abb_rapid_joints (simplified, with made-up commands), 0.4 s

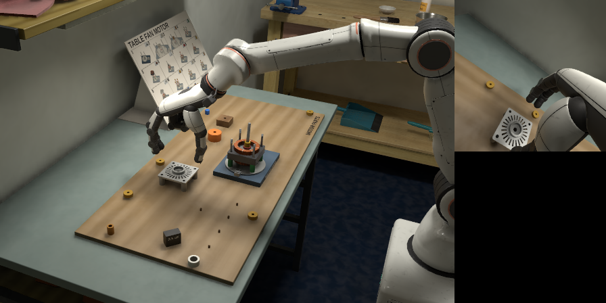R joints -7 17 90 -18 41 1, 739 94 105, 1 0 -100, 100 1 1, 94, tips 21 9 177, 33 124 178, 9 123 178, -14 57 94, -30 55 85. Torso joints 335. Base. Camera 213 1103 766, 31 -81 -50, -92 -38 4
MoveAbsJ [-7.4,17.2,90.4,-17.8,40.6,1.1], v10, fine, tool0;
g_MoveTo 93.5;
Set_thumb [21.5,8.9,176.6];
Set_index [33.3,124.0,178.2];
Set_middle [8.9,123.5,177.6];
Set_ring [-14.3,56.9,94.0];
Set_little [-30.3,55.1,84.8];
Set_torso [335.2];
Set_base [0.0,0.0,0.0];

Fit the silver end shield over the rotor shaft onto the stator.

g_MoveTo 88.7;
Set_thumb [21.0,11.0,176.6];
Set_index [33.3,121.4,178.2];
Set_middle [8.9,121.5,177.6];
Set_ring [-14.4,56.9,94.2];
Set_little [-29.9,55.1,84.7];
Set_base [-0.2,-0.2,0.0];
